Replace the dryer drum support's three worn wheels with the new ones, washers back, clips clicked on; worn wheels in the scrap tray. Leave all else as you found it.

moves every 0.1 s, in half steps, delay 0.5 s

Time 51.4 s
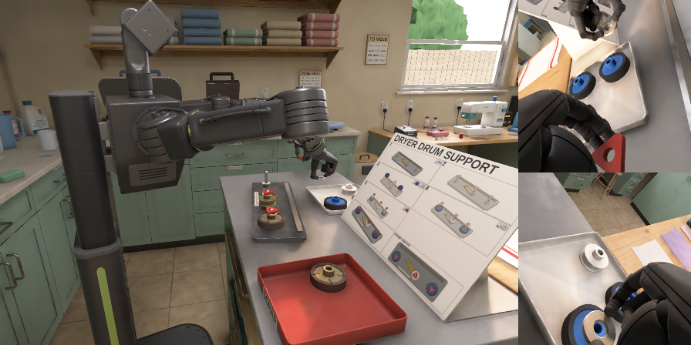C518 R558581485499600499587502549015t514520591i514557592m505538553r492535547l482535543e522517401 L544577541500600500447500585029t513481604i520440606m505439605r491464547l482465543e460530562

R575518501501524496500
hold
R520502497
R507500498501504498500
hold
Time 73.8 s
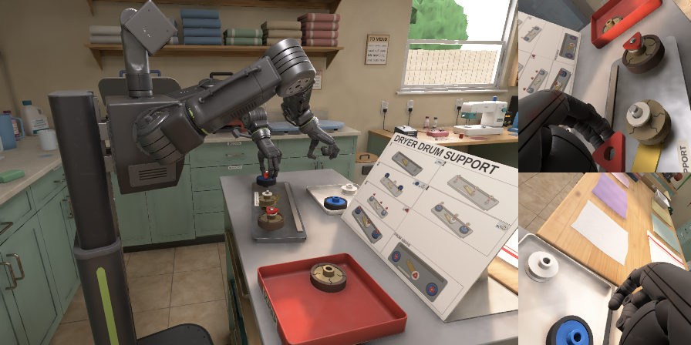C518 R553567491500600500600500495026t513513590i513566591m505537563r492534555l482533550e516494421 L509577496500600500444500583029t513481604i520439605m506439605r492467549l482467545e448517572

R371538446499532502500e451448561 L503500572
R372538447499532502500e457462563 L500500539
R388532451497528501500e468476556
R411526459497522501500e481490544
R438518472497514501500
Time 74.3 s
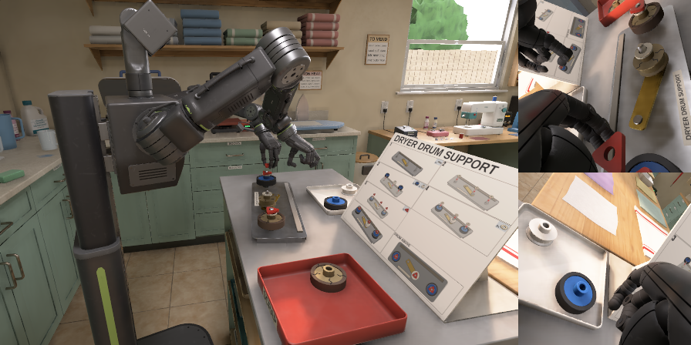C518 R532572483501600501598500479026t513513590i513566591m505537563r492534555l482533550e510486425 L510577523500600500445500583029t513481604i520439605m506439605r492465547l482465543e435523581

R465510485499508502500
hold
hold
R497500497
hold
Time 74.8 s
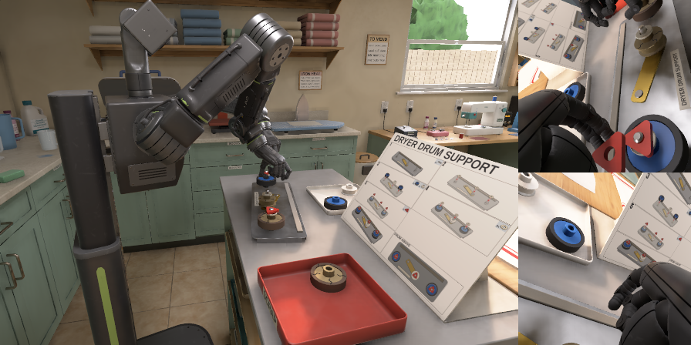C518 R511579475501600500592499462026t513513590i513566591m505537563r492534555l482533550e504481434 L511577530500600500445500583029t513481604i520439605m506439605r491465547l482465543e433524582

L498498499
R497510497t500504500i500496500
R495528496t500502500i500497500m500500499
R495548496t500501500i500498500
R495560496t500499500i500499500
R497562497t500502500i500497499r500500499
R497558497t500501500i500499500r500500501
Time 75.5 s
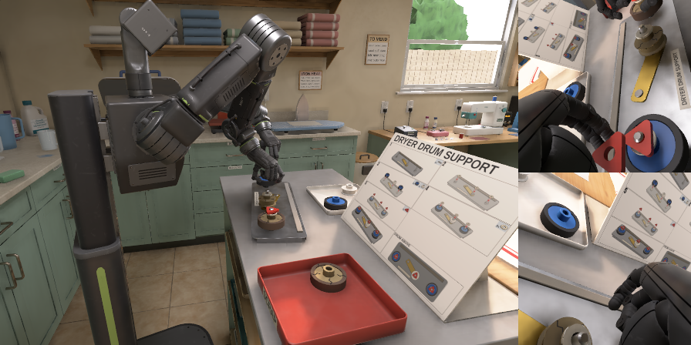C518 R508580473500600500591500459026t513513590i513566591m505537563r492534555l482533550e504481435 L511578530500600500445500583029t513481604i520439605m506439605r491465547l482465543e433524582

R497544497t500502500i500497500r500501500
Rt501501500i500501500r500500501
Ri500498500
Ri500502500
Ri500502501
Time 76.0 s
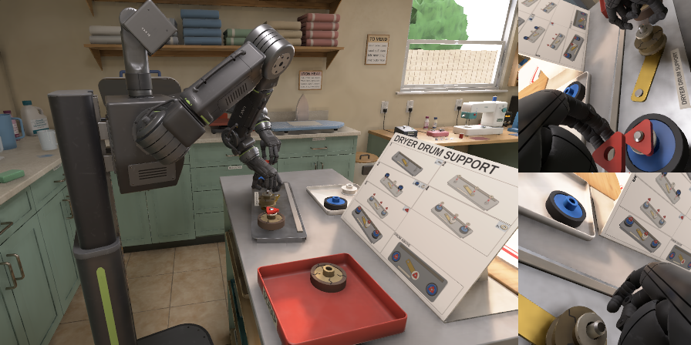C518 R507589473500600500591500459021t513515590i514562591m505537562r492534555l482533550e507488442 L511578530500600500445500583029t513481604i520439605m506439605r491465547l482465543e433524582

Rt500505500i500496501
Rt501511500i501490501
Rt500502500i500499500r500500499
Rt500503499i500497499m501499500r500500498l501500499 Lt502490498i500505499m499505498r500499500
Rt500504498i500497498m501500497r500500497l501500498
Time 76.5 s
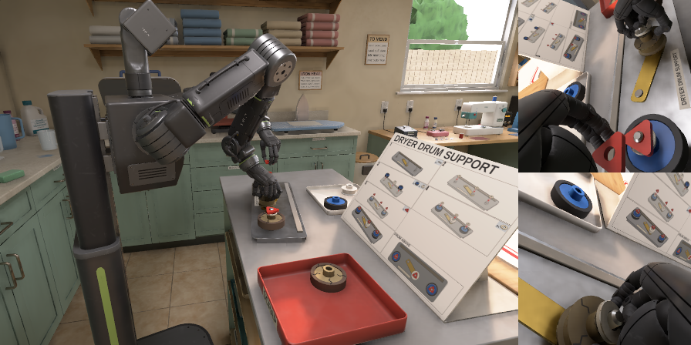C518 R507593473500600500591500460020t514517590i514561591m505537561r492534556l482533550e508490443 L511577530500600500445500583029t513481604i520439605m506439605r491465547l482465543e433524582

hold
R498490499t501505499i501495499m500500498r500500497l500500498
R498468499t501505499m500500497l500500498
R498442499i501495499r500500498e480456469
R498416499r500500498l500500498
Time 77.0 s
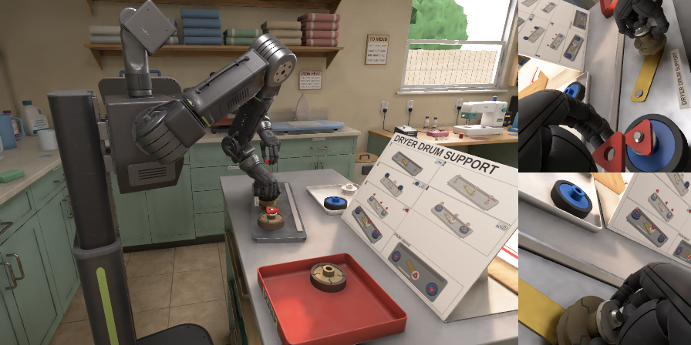C518 R507593473500600500591500459012t514522590i514556590m505537560r492534555l482533549e508490443 L511578530500600500445500583029t513481604i520439605m505440605r491465547l482465543e433524582

R513404494500492500500t501506498i501494498m500500498r500500498
R541402488500478500500m500500498r500500498l500501498
R574414479500462500500m500500498r500501498
R601428472500452500500i501493498m500501498l500501498
R620440467501448498500e510508352 Lt500490498m500504499
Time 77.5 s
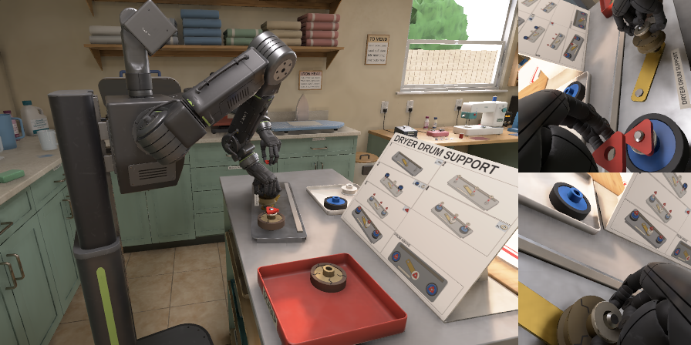C518 R507589473500600500591500459010t514524590i515555591m506537556r492533551l482533546e506486440 L511578530500600500445500583029t514481604i520439605m505440605r491464547l482465543e433524582

R629446464501448498500e523542340
R636448462501448498500r500501499e530576336
R641448462499450497500e532598343
R641452451499454497500e526614358
R636458434499458497500e515620371
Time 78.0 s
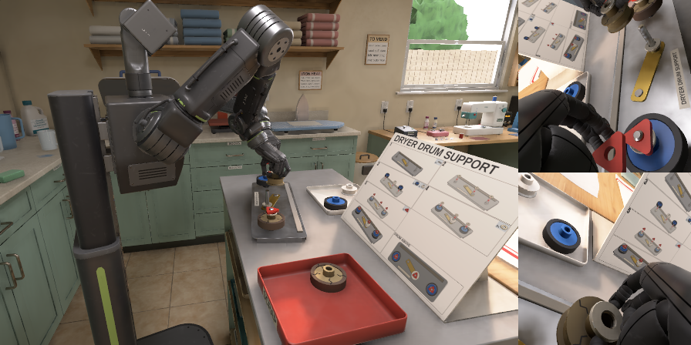C518 R518572471499600500597501477010t514524590i515555591m506538553r492534548l482535544e504479417 L511577530500600500445500583029t514481604i520439605m505440605r491464547l482465543e433524582

R613476411501464498500e500624371
R579496382501468496500t501507498r499501499e475622369
R541518364501474496500e453622366
R509534352499480497500e430620369
R491542351499486497500
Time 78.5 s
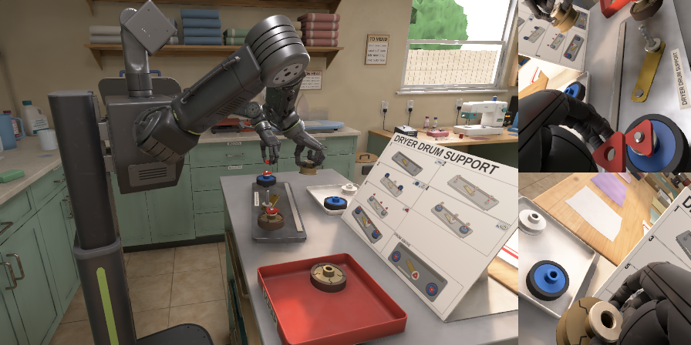C518 R544563464499600500599501510010t514524590i515555591m506538552r492535548l482535543e510495388 L511577530500600500445500583029t513481604i520439605m505440605r491464547l482465543e433524582

R480548351 Lt499490498
R476550354
R475550353500502500500
R475550353499508502500
R475550351499514502500
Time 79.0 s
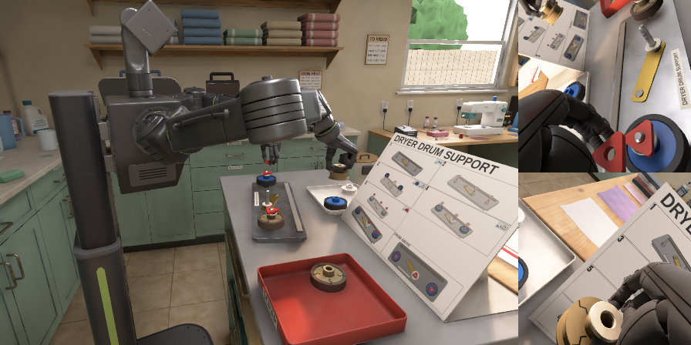C518 R556564442500600500596500529010t514524591i515555591m506538552r491536547l482535543e501518363 L511577530500600500445500583029t513481604i520439605m505440605r491464547l482465543e433524582

R475550351497520501500
R475550351498524499500
R475550353498528499500
R475548353498532499500
R475548353497534501500e412540494
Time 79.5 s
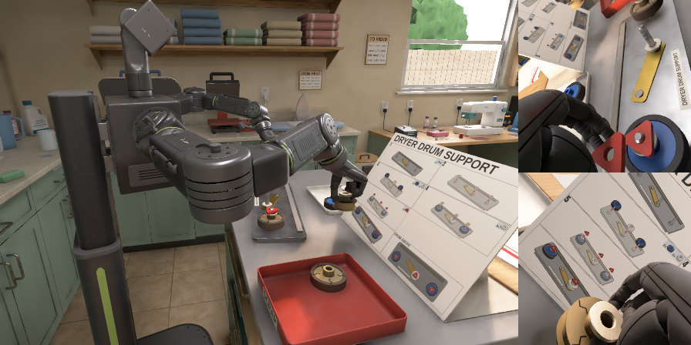C518 R553573414500600501596499529010t514524591i515555591m506538552r491536547l482535543e480538347 L511577530500600500445500583029t512481604i520439605m505439605r491464547l482465543e433524582

R475546358499536502500e423534499
R478540372500534500500e437528502
R481532399500528500500e456518503 Lt502490498
R486522430498520499500e473512503
R492512460
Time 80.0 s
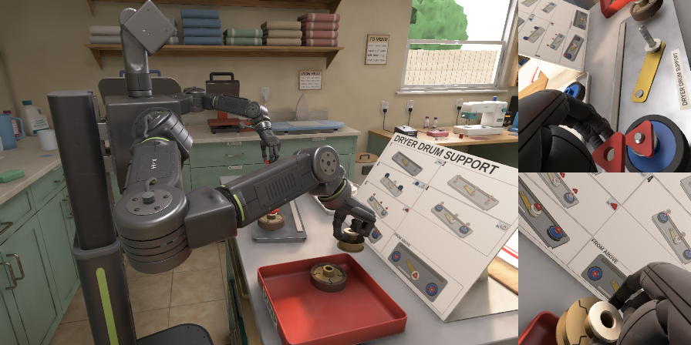C518 R549583385500600501599500513010t514524591i515555591m506538552r491536547l482535543e460549343 L511577530500600500445500583029t512481604i520439605m505439605r491464547l482465543e433524582

hold
hold
hold
hold
hold
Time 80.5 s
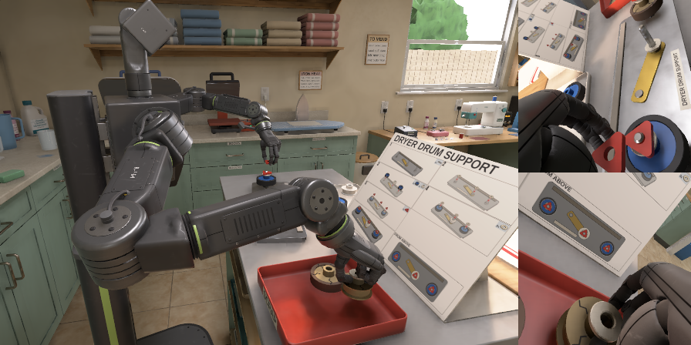C518 R546590364500600501600500495010t514524591i515555591m506538552r491536547l482535543e450553344 L511577530500600500445500583029t513481604i520439605m505439605r491464547l482465543e433524582

hold
R497496503
R496496505
hold
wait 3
R499518497
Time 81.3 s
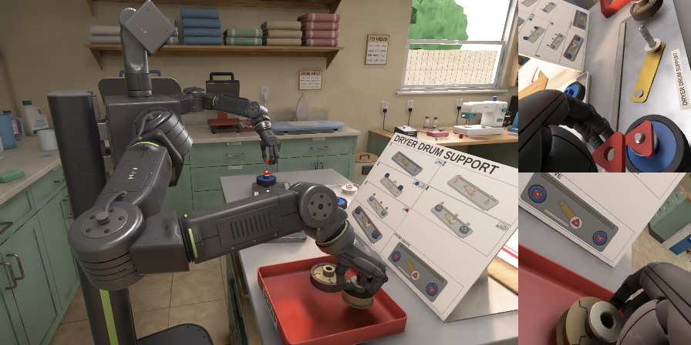C518 R545590363500600500600500493010t514524591i515555591m506538552r491536547l482535543e450553344 L511577530500600500445500583029t513481604i520439605m505439605r491464547l482465543e433524582

R498538493
R499550491
R498550493e501486496
R498536495
Rt501505498i501495497
Rt500502499i500498499
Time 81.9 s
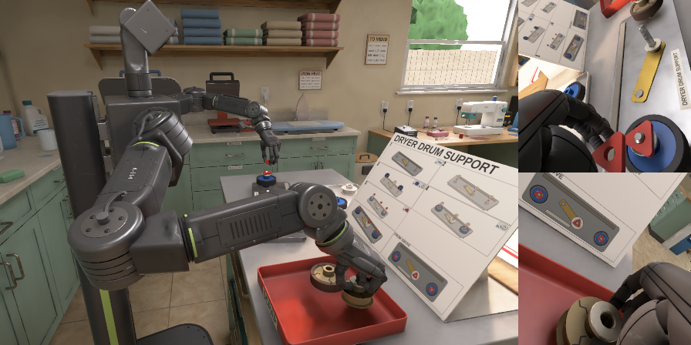C518 R545592363500600500600500493010t514524591i515555591m506538552r491536547l482535543e450553344 L511577530500600500445500583029t513481604i520439605m505439605r491464547l482465543e433524582

Rt500499500i500501500
Rt500498500
R497498501t500498500i500502500
Rt500497500i500502500
Rt499494500i499506500m500500502r500499501l500500501
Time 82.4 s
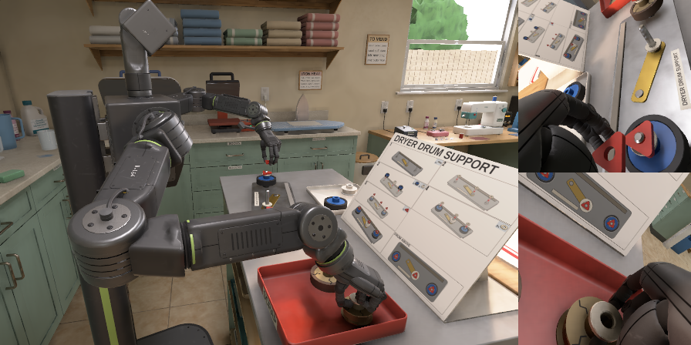C518 R545599362500600500600500493010t514524591i515555591m506538552r491536547l482535543e450552343 L511577530500600500445500583029t513481604i520439605m505439605r491464547l482465543e433524582

Rt499494500i499506500m500499505r501498503l501498502
Rr500499505l501498504
Rm500500505l500499503
R497496501m500500505r500500502l500500502
R498488506r500500502l500501503
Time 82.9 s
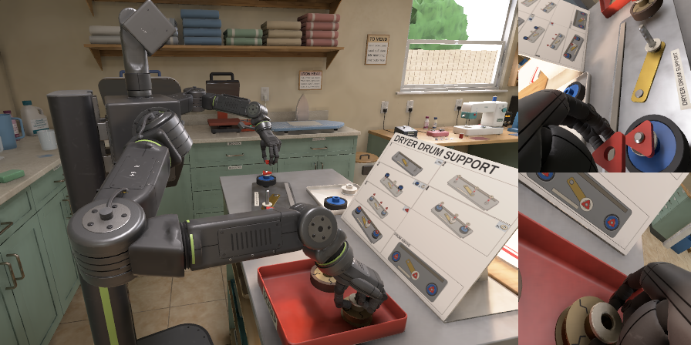C518 R545599362500600500600500493016t514520591i514558592m506538553r491536547l482535543e450552343 L511577530500600500445500583029t513481604i520439605m505439605r491464547l482465543e433524582

R498482510m500499503
R498482510r500500502
Rr500500502l500500501
hold
hold
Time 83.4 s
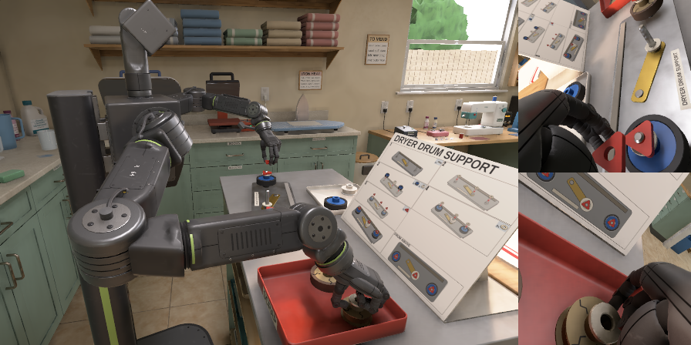C518 R545599362500600500600500493022t513515591i514563592m506537561r492534552l482533547e450552343 L511577530500600500445500583029t513481604i520439605m505439605r491464547l482465543e433524582

Rr500500501
Rt501505500i501495500l501499501
hold
Ri501495500
Rt500503500i500495500 Lt500490498i499506499m501504499
Rt500499499i500498499
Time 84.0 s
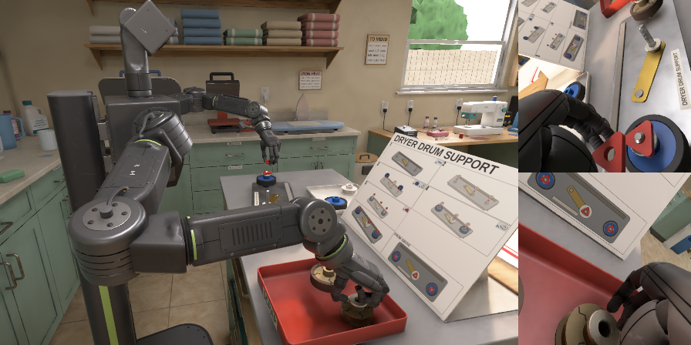C518 R546597363500600500600500493022t513515591i514563592m506536562r492534555l482534549e450551343 L511577530500600500445500583029t513481604i520439605m505439605r491464547l482465543e433524582

Rt499502499i500496498m500500498r500500498l500500498
Rt500505498i501494497m500500497
Ri501495498r500500497l501500498
R497486501t501507498i501493498m500500497l501500498
R497464501m500500497r500500498
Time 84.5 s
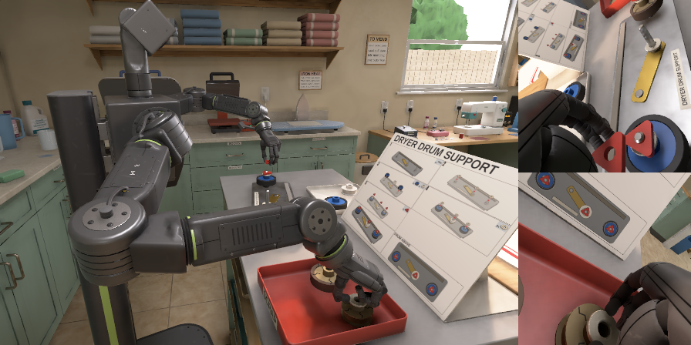C518 R546597363500600500600500493016t514519591i514558592m506536562r492534555l482533550e450551343 L511577530500600500445500583029t513481604i520439605m506439605r491464547l482465543e433524582

R498448521500494500500r500500498l500500498
R499442558500486500500m500500497r500500498l500500498e518492498
R500450596500478500500e537488499
R502462629500472500500m500500498r500500498l500500498e553486501
R503472644500472500500e566478502
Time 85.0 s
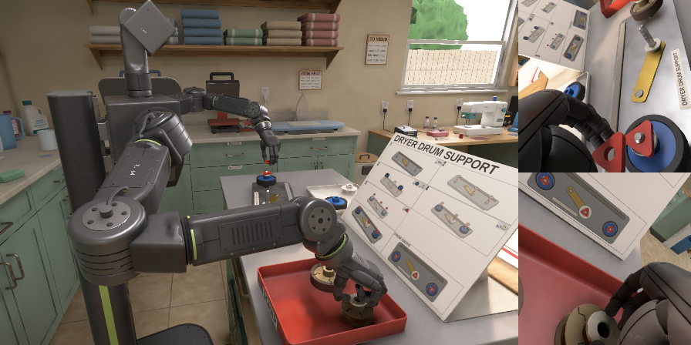C518 R546596363500600500600500493014t514520591i514557591m506537558r492534552l483533547e450551343 L511577530500600500445500583029t512481604i520439605m506439605r491464547l482465543e433524582

R502478653500470500500m500501498r500500498l500501498e578470504
R501480655500472500500e589464508 Lt502490498i499505499m499504499
R501480655500472500500e599456514
R501480655502474501500r500501499l500501499e610450525
R501482655502476501500
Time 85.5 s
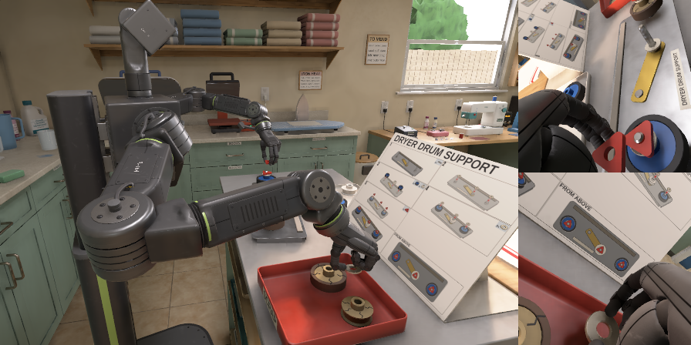C518 R546587380500600500600500506014t514520591i514557591m506537555r492534550l482533545e456548343 L511577530500600500445500583029t512481604i520439605m506439605r491464547l482465543e433524582

R501482655502478501500
R501482655503480499500
R500482656503482499500r499501499l500501500
R500482656503484499500
R500482656500488500500
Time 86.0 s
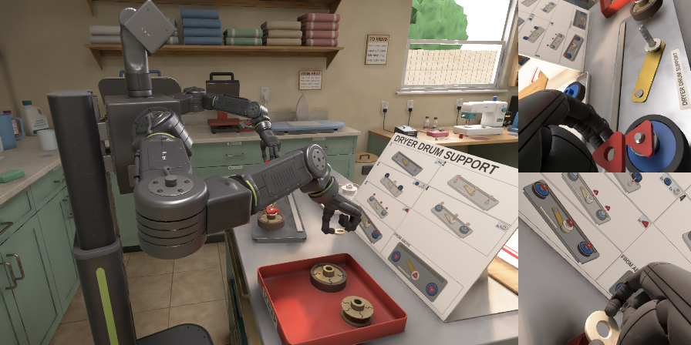C518 R547584409500600499597500523015t514520591i514557591m506538553r492534548l482534543e475540346 L511577530500600500445500583029t513481604i519439605m505439605r491464547l482465543e433524582

R500482656500490500500
R500482656500492500500
R500482656
R505482656503496499500
R512486654
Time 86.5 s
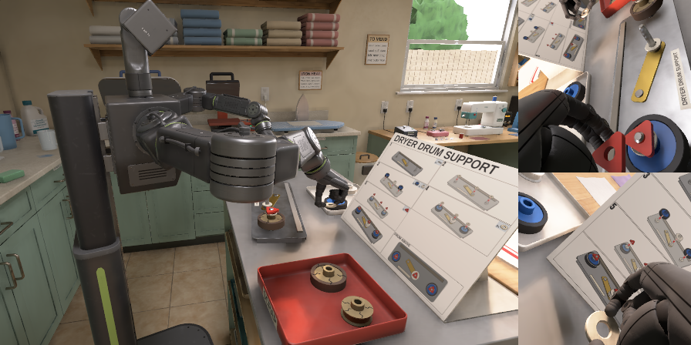C518 R548581438500600500594500534015t514520591i514557591m506538553r491535547l481535543e499526360 L511577530500600500445500583029t513481604i519439605m505439605r491464547l482465543e433524582

R527494649503500499500
R546504642503502499500
R568516631503504499500
R588526617503506499500 Lt500490498
R601534605501508498500
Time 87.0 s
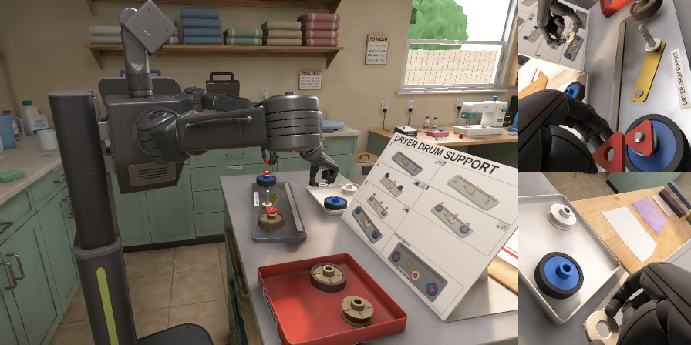C518 R549578468500600499593500538015t514520591i514557591m506538553r491535547l481535543e517517385 L511577530500600500445500583029t513481604i519439605m505439605r491464547l482465543e433524582

R611538596501510498500
R613540592501510498500
R612540588501510496500
R599536576501510496500
R580528559501508496500
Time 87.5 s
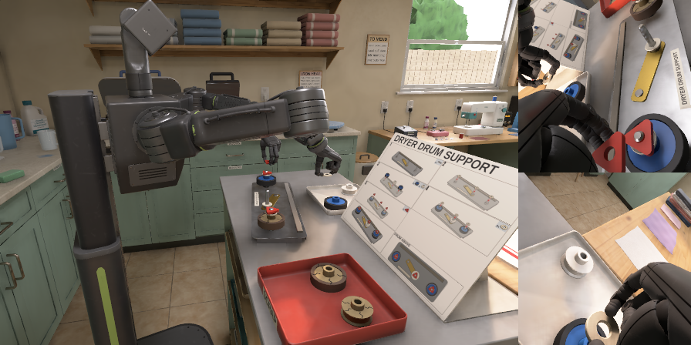C518 R562581493499600499594501535015t514520591i514557591m506538553r491535547l481535543e524518412 L511578530500600500445500583029t513481604i519439605m505439605r491464547l482465543e433524582

R556520538501508496500
hold
hold
hold
R502498494501500498500
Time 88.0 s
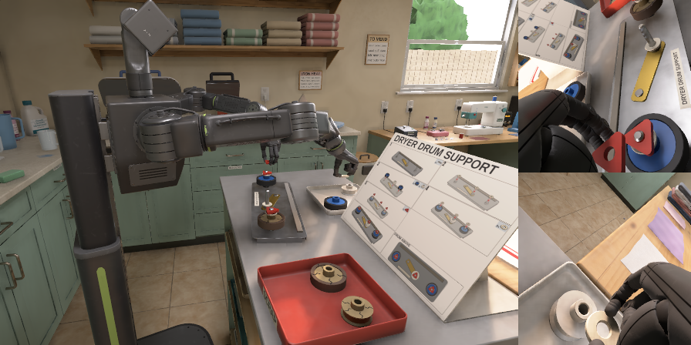C518 R581588510499600499596501530014t514520591i514557591m506538553r491535547l481535543e523528437 L511578530500600500445500583029t513481604i519439605m505439605r491464547l482465543e433524582

hold
R500498496
hold
R498508495
R496524494
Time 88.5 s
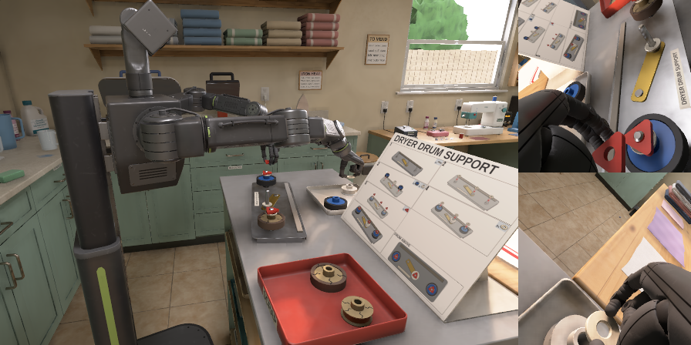C518 R585590513500600500596500527014t514520591i514557591m506538553r491535547l481535543e521531444 L511577530500600500445500583029t513481604i519439605m505439605r491464547l482465543e433524582

R495536496
R495540496
R497532497
R497520497
Rt500503499i501496499
Rt501500500i500499500
Rt500499500i500501500
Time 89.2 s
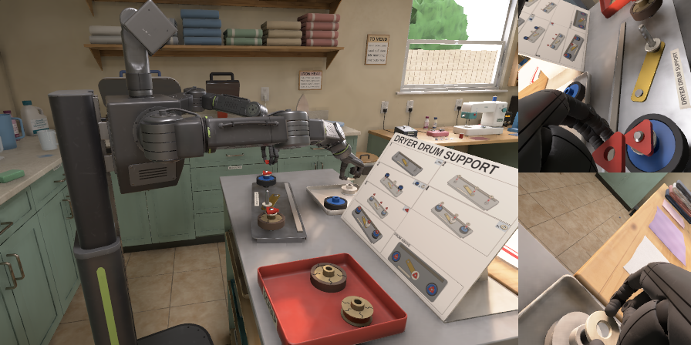C518 R585593512500600500596500527014t514520591i514557591m506538553r491535547l481535543e521534444 L511578530500600500445500583029t513481604i519439605m505439605r491464547l482465543e433524582

Rt500498500i500502500
Rt499497500i500503500
Rt499497500i499503500
Rt499497500i499504500m500500501r500500501l500499501
Rm500499505r501498503l500500502
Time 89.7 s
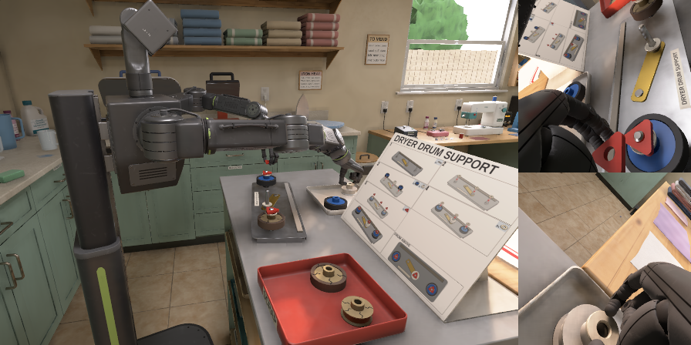C518 R585597512500600500596500527015t515520591i514558592m506538553r491535547l481535543e520535444 L511577530500600500445500583029t513481604i519439605m505439605r491464547l482465543e433524582

Rm500500505r500499505l500499503
Rm500500505r500499503l501498505
R497502497m500500505r500500502
R497510497r500500502l500500502
R497518497l500500501
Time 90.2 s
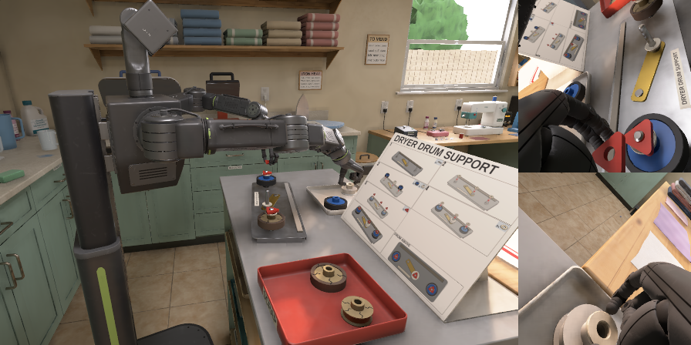C518 R585597512500600500596500527021t514516591i514562592m506537553r491535547l481535543e520535444 L511578530500600500445500583029t513481604i519439605m505439605r491464547l482465543e433524582

R497520497r500500502l500500501
R497516497r500500502
Rm500500501
Rr500500502l501500501
Rm499500501
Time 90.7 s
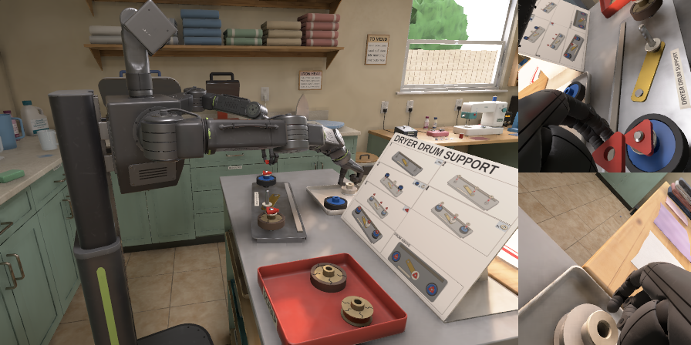C518 R585598512500600500596500527022t513515591i513563592m506537561r492534552l482533548e520536444 L511578530500600500445500583029t513481604i519439605m505439605r491464547l482465543e433524582

Rt501506500i501494500
Rt501512499i501489500
Rt500502499i500498499
Rt500503499i500498499m500500499r500500498l500500499
R500502496t500504498i500498498m501500497l500500498
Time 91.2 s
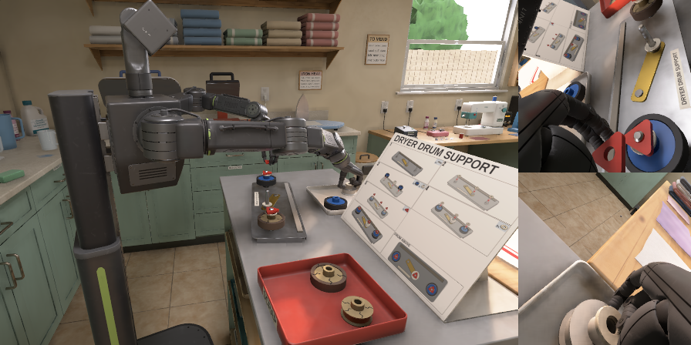C518 R585600512500600500596500527022t513515591i514563591m506537562r492534555l482533549e520537445 L511577530500600500445500583029t513481604i519439605m505439605r491464547l482465543e433524582

Rr500500497
Rt501507498i501495499m500500497l501500498
Ri501495499m500500497r500500498l501500498
R497488497r500500498
R497466497t501506499i501494499m500500497r500500498l500500498
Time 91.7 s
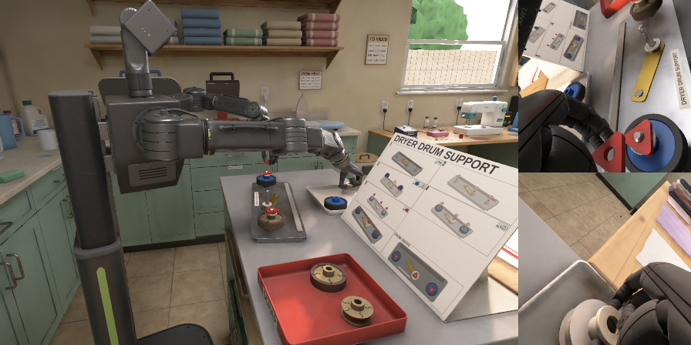C518 R585600512500600500596500528014t514521590i514557591m505537561r492534555l482533549e520537445 L511577530500600500445500583029t513481604i519439605m505439605r491464547l482465543e433524582

R493438495500498500500t500506498r500500498l500500498
R486408492500492500500m500500498r500500498
R465404480500482500500t501507497i501493497m500501498r500500498l500500498
R436422465500468500500
R410448449500458500500e520444379
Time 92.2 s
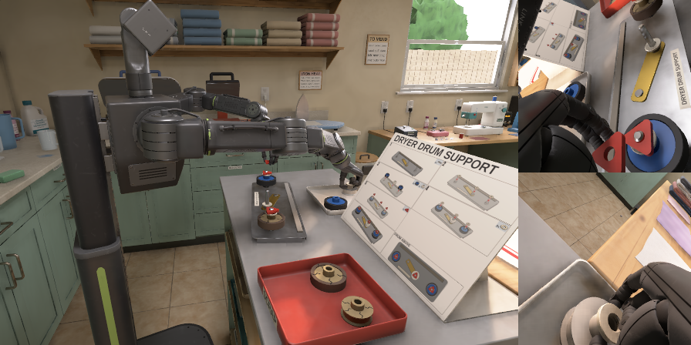C518 R585600512500600500596500527010t515523590i515555591m505537556r492534551l483533546e520537444 L511578530500600500445500583029t513481604i519439605m505439605r491464547l482465543e433524582

R392468440500450500500r500501499l500501499e514454373
R385480437499448502500e505466374
R381486435499446502500e498472382
R379488437499446504500e493480390
R380488437499446502500t500507498r500501499l500501500
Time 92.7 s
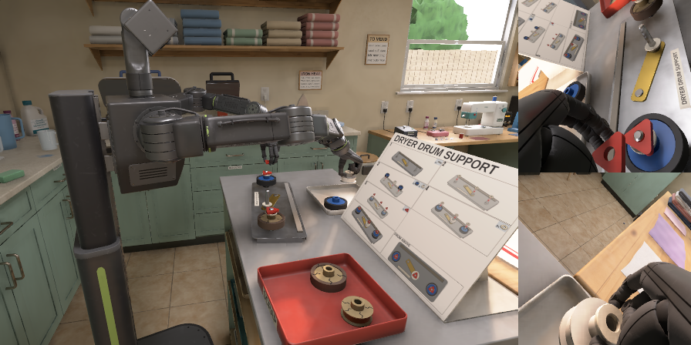C518 R580585509501600500593499537010t515523590i515555591m505538553r492534549l482533544e524526431 L511578530500600500445500583029t513481604i519439605m505439605r491464547l482465543e433524582

R380488437499446502500
R380488437499446502500
R380488437499446502500
R380488437499446502500
R380488437499446502500
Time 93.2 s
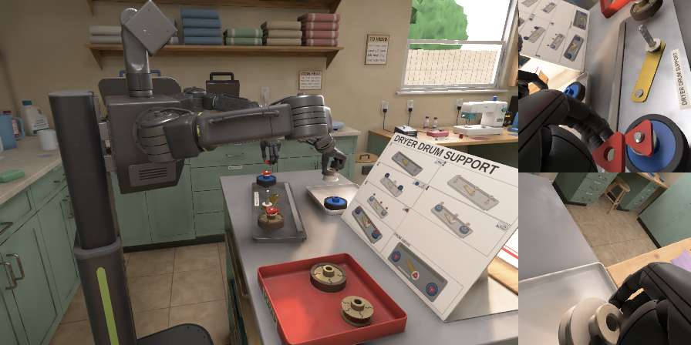C518 R559581498501600500576499565010t515523590i515555591m505538553r492534548l482534543e524519408 L511577530500600500445500583029t513481604i519439605m505439605r491464547l482465543e433524582

R382488438499446502500
R391488443499452504500e470500433
R411490453499460502500e474500445
R436494467499470502500e481498465
R460496481
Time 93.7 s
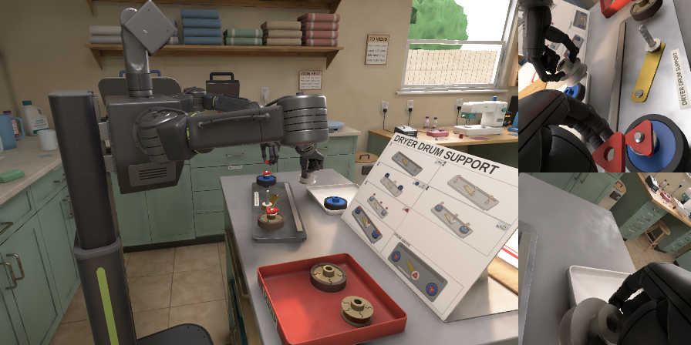C518 R538579486501600500549499587010t514523591i515555591m505538553r492535547l482535543e519519390 L511577530500600500445500583029t513481604i519439605m505439605r491464547l482465543e433524582

hold
Lt499490498i501505499m500503500
hold
hold
hold
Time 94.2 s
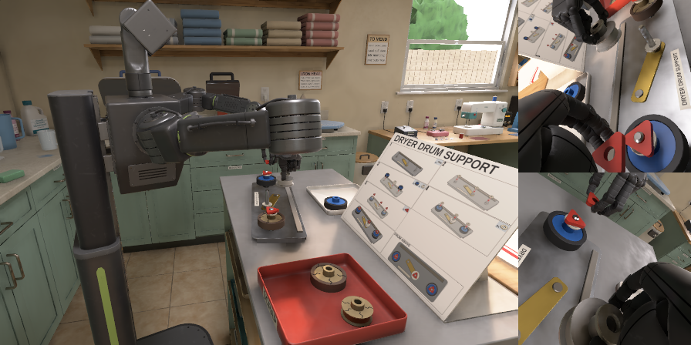C518 R520577477501600500523500597010t514523591i515555591m505538553r492535547l482535543e515519380 L511577530500600500445500583029t513481604i519439605m505439605r491464547l482465543e433524582

Lt502491498i499505499m499505498
R498500499
R499500497
hold
hold
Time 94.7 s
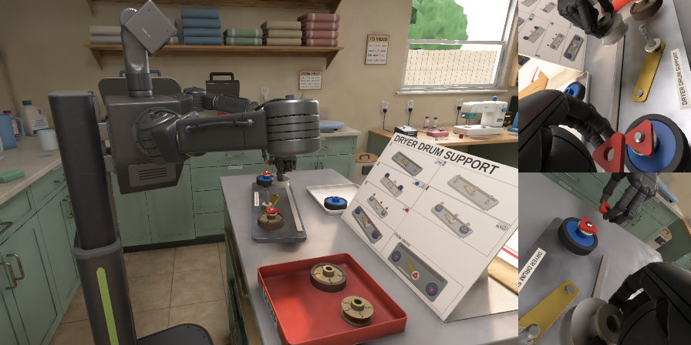C518 R519577476500600500521500598010t514523591i515555591m505538553r492535547l482535543e514519380 L511577530500600500445500583029t511481604i521439605m506438606r491464547l482465543e433524582

hold
Lt502490498m500503499
hold
hold
R480500497
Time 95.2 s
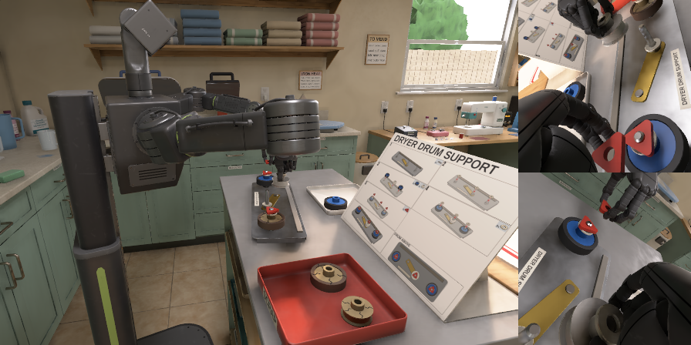C518 R519577476500600500521500598010t514523591i515555591m505538553r492535547l482535543e514519379 L511577530500600500445500583029t512481604i520439605m505439605r491464547l482465543e433524582

R462502492
R443504487
R435506486
R445514488
R462522492
R480528497
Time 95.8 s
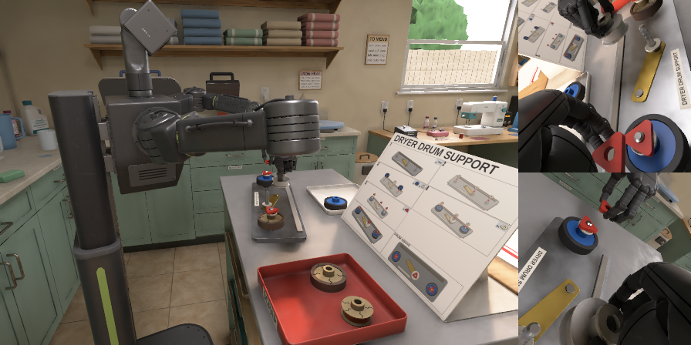C518 R518578476500600500521500598010t514523591i515555591m505538553r492535547l482535543e514520379 L511578530500600500445500583029t513481604i520439605m505439605r491464547l482465543e433524582

R490534498
R496540499
R498546499
R498544499
R498538499
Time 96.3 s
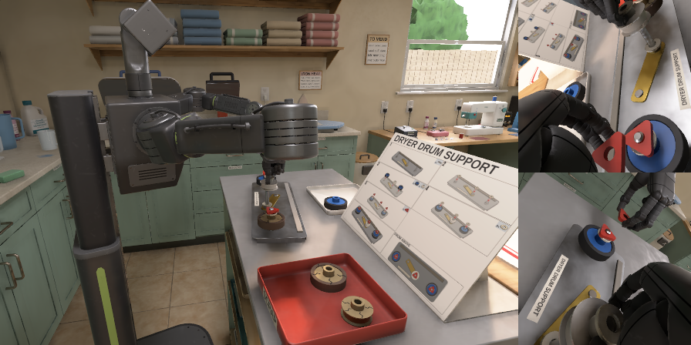C518 R509580474501600500521500598010t514523591i515555591m505538553r492535547l482535543e514522378 L511577530500600500445500583029t513481604i520439605m505439605r491464547l482465543e433524582

R498532499
R498528499e505508508
R496520499
Rt502505498i501495498r500501500
R498504499t500502499i500498499r500501500
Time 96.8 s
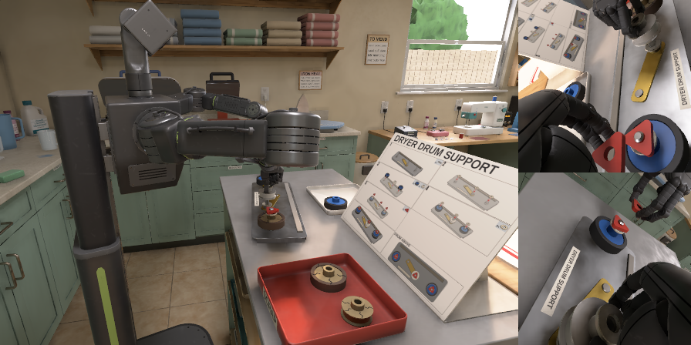C518 R508588474500600500521500598010t514523591i515555591m505538553r492535547l482535543e515526379 L511577530500600500445500583029t513481604i520439605m505439605r491464547l482465543e433524582

Rt500499500i500501500r500499500
Rt499499500r500499500
Rt499498500i500502500
Rt500497500i500502500
Rt499494500i499506500m500500502r500500501l500499501
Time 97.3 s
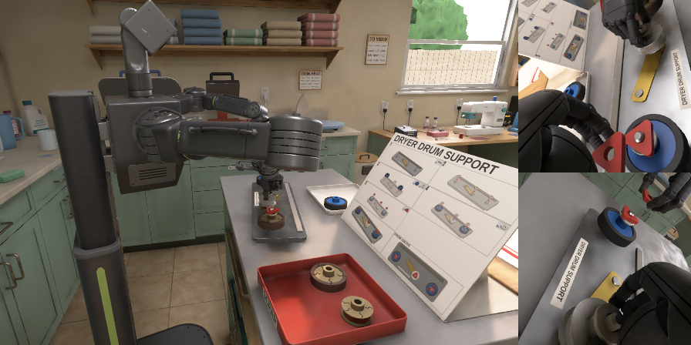C518 R508592474500600500521500598011t514523591i515555591m505538553r492536547l482535543e515527380 L511578530500600500445500583029t513481604i520439605m505439605r491464547l482465543e433524582

Rt500493500i499507500m500498504r500498502l500500502
Ri499505500m500499508r500499505l500498504
Rt500498500m500499507l500499502 Lt503490498i499506499m500504500
R496498500m500499508r500500503l501498503
R496480500m500501510r500500502l501499502
